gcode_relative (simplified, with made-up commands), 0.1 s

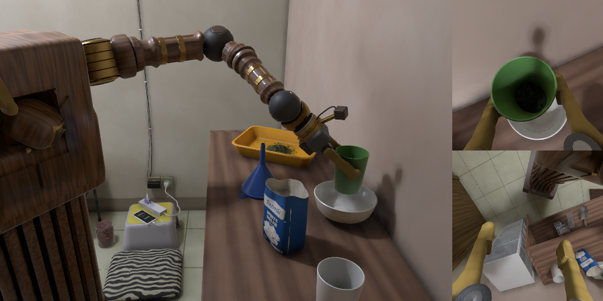R 295 -141 380, 0 0 -100, 0 100 0, 100. L 613 494 144, 69 33 -64, 44 -90 1, 75. Camera 843 -301 539, -54 73 -42, 80 60 0

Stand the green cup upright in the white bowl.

T2 G91 G1 X-0.1 Y0.0 Z-11.5 A0.0 B0.0 C0.0 S69.9
